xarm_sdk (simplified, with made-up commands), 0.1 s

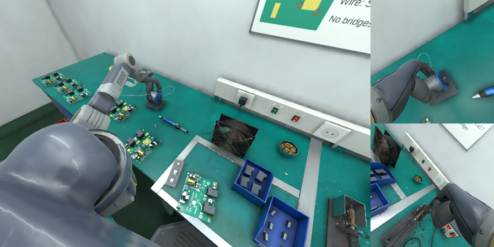R 410 -309 193, 19 8 -98, 89 41 20, 0, tips 21 44 80, 17 46 124, 6 43 74, -10 40 66, -22 39 60. L 537 562 69, -10 -15 -98, -99 -5 11, 42, tips 14 -17 124, 23 -74 125, 5 -74 125, -10 -43 56, -22 -41 52. Base. Head 35 48. Camera 98 47 568, 55 38 -75, 57 -82 0
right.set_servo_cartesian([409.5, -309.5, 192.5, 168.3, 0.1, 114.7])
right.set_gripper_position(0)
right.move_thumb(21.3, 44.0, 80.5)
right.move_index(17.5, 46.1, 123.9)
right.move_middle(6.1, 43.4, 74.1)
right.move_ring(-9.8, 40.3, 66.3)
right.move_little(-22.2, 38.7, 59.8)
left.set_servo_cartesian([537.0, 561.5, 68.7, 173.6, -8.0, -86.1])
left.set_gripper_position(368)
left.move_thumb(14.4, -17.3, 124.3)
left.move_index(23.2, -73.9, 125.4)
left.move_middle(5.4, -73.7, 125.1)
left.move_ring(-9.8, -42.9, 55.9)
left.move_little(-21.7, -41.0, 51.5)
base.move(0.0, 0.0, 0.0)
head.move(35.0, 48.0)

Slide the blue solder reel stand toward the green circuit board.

right.set_servo_cartesian([409.0, -309.9, 192.4, 168.2, 0.1, 114.7])
right.move_thumb(20.9, 44.3, 80.9)
right.move_index(16.9, 48.0, 124.4)
right.move_middle(6.2, 43.2, 74.5)
right.move_ring(-9.6, 40.2, 67.0)
right.move_little(-22.6, 38.4, 60.4)
left.set_servo_cartesian([541.9, 556.2, 82.9, 173.6, -7.9, -86.1])
left.set_gripper_position(239)
left.move_thumb(19.0, -59.4, 109.2)
left.move_index(21.1, -50.8, 119.1)
left.move_middle(5.1, -52.6, 117.0)
left.move_ring(-9.9, -43.1, 55.5)
left.move_little(-21.4, -41.0, 51.6)
base.move(-0.1, 0.0, 0.0)
